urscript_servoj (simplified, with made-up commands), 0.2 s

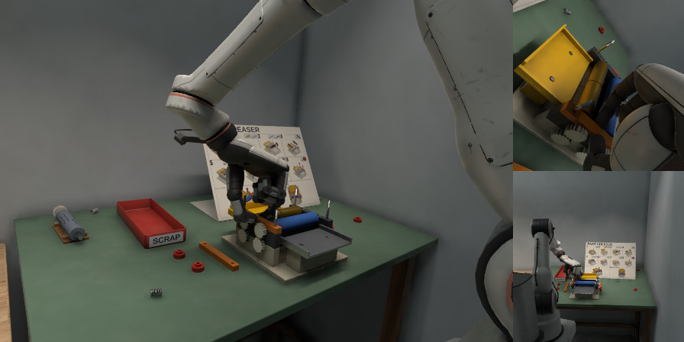R joints -21 22 102 -66 100 79, 532 43 86, -27 -9 -96, 17 -98 4, 1, tips 24 51 154, 27 82 157, 9 64 89, -15 61 79, -31 59 72. Torso joints 429. Base. Camera -39 359 335, 87 -45 -20, -44 -89 8
servoj([-0.3718, 0.3866, 1.7721, -1.1561, 1.7367, 1.3762])
rq_move(253)
set_thumb([0.024, 0.051, 0.154])
set_index([0.027, 0.082, 0.157])
set_middle([0.009, 0.064, 0.089])
set_ring([-0.015, 0.061, 0.079])
set_little([-0.031, 0.059, 0.072])
set_torso([0.429])
set_base([0.000, 0.000, 0.0000])

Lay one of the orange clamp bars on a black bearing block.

servoj([-0.3726, 0.3875, 1.7717, -1.1563, 1.7370, 1.3763])
rq_move(255)
set_thumb([0.024, 0.050, 0.154])
set_ring([-0.014, 0.061, 0.079])
set_little([-0.032, 0.059, 0.072])
set_base([0.000, 0.000, 0.0001])
